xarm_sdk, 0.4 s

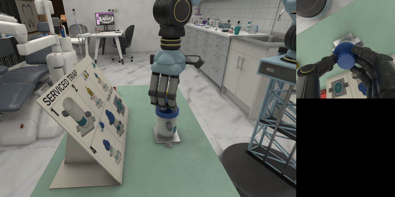R 746 -35 967, 0 0 -100, 77 63 0, 44, tips 0 -33 176, 30 23 176, 0 35 178, -30 24 176. Camera 1037 428 1245, -38 -81 -45, -90 43 -1
arm.set_servo_cartesian([745.9, -35.5, 967.3, 179.9, 0.1, 129.3])
arm.set_gripper_position(248)
arm.move_thumb(0.0, -33.1, 176.0)
arm.move_index(30.3, 23.4, 176.1)
arm.move_middle(0.0, 34.6, 178.2)
arm.move_ring(-30.3, 23.8, 176.3)

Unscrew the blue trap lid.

arm.set_servo_cartesian([747.4, -34.5, 969.3, 179.9, 0.0, 176.1])
arm.set_gripper_position(165)
arm.move_thumb(0.0, -19.7, 172.0)
arm.move_index(30.3, 22.8, 176.1)
arm.move_middle(0.0, 22.4, 175.4)
arm.move_ring(-30.3, 22.4, 176.7)
